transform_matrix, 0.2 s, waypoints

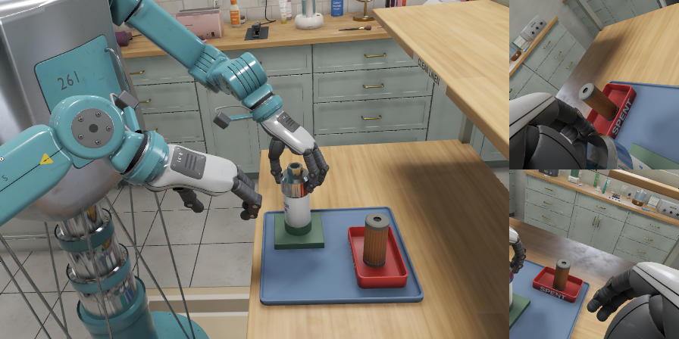R 422 -166 1034, -4 41 -91, 99 10 0, 55, tips 15 12 124, 21 82 125, 4 82 125. L 486 55 939, 0 1 -100, -97 25 0, 51, tips 16 -13 124, 21 -79 125, 4 -78 125. Base. Camera 621 -611 1378, -26 82 -51, 96 26 -9
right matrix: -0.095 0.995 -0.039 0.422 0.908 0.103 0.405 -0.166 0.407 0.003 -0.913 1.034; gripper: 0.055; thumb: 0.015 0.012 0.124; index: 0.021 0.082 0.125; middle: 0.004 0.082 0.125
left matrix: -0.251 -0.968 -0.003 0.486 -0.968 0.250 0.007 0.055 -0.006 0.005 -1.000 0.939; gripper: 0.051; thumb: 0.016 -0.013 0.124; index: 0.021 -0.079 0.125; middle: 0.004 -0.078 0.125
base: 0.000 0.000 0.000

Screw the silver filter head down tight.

right matrix: -0.095 0.995 -0.039 0.422 0.909 0.102 0.404 -0.166 0.406 0.003 -0.914 1.034; gripper: 0.056; thumb: 0.015 0.011 0.124; middle: 0.005 0.082 0.125
left matrix: -0.685 -0.728 -0.003 0.484 -0.728 0.685 -0.002 0.054 0.004 0.001 -1.000 0.939; gripper: 0.036; thumb: 0.016 -0.028 0.122; index: 0.021 -0.068 0.124; middle: 0.005 -0.071 0.124
